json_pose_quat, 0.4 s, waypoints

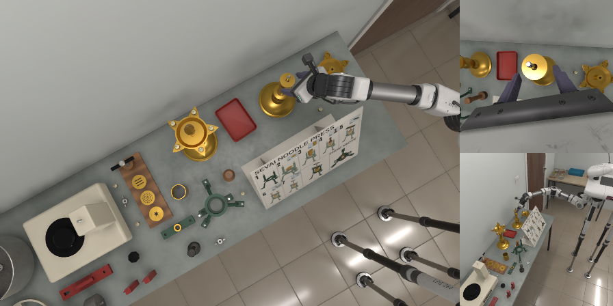R 929 263 1027, 47 19 -86, 32 -95 -3, 64. Base. Camera 729 599 2056, 9 -5 -99, -48 -88 0
{"arm": {"position": [0.929, 0.263, 1.027], "rotation": [0.058, -0.953, -0.151, -0.255], "gripper": 0.064}, "base": [0.000, 0.000, 0.000]}

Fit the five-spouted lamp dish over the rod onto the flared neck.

{"arm": {"position": [0.896, 0.224, 1.051], "rotation": [0.061, -0.951, -0.154, -0.260], "gripper": 0.042}}
